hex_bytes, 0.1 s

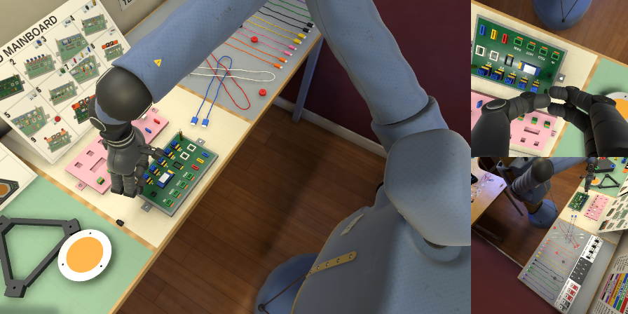R -220 786 408, 0 100 -2, -26 -2 -97, 0, tips 0 -10 158, 15 8 160, -15 8 160. Base. Camera 1618, 2 85 52, 100 -3 0

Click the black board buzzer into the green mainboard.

7C58EE85F7E97F17B9E408007FD7F380080080080080D7FF800800800
